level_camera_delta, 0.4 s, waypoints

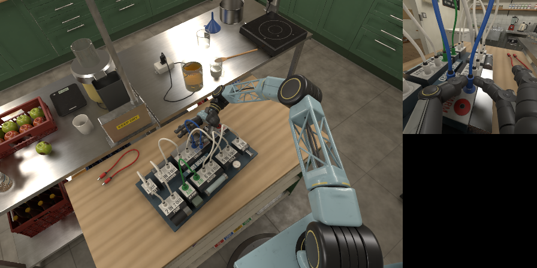R -99 1004 633, -52 22 -83, -85 -2 53, 8, tips 0 -16 175, 30 97 176, 0 16 177, -30 95 176. Base. Camera 1087, -6 83 55, 100 7 0

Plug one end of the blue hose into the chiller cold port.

R500522501503500499492t500530483i500500500m500455471r500500500 B500500500
